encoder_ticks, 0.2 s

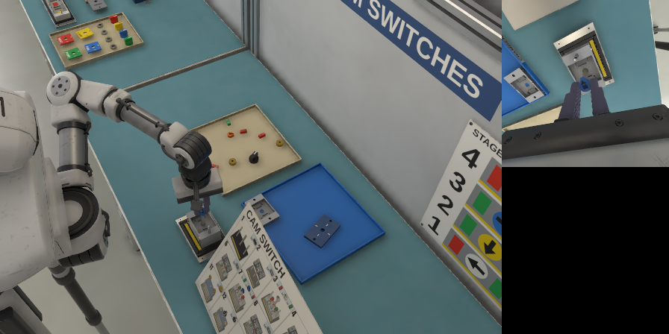R joints -86 108 70 139 -116 -89 -144, 524 52 124, 0 0 -100, -100 4 0, 17. Torso joints 638. Base. Camera 402 -658 1153, 22 60 -77, 94 -34 0
1074,3278,2848,3634,725,1041,409,17,638,0,0,2048

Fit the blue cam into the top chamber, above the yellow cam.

1074,3277,2850,3634,728,1042,410,13,638,0,0,2048
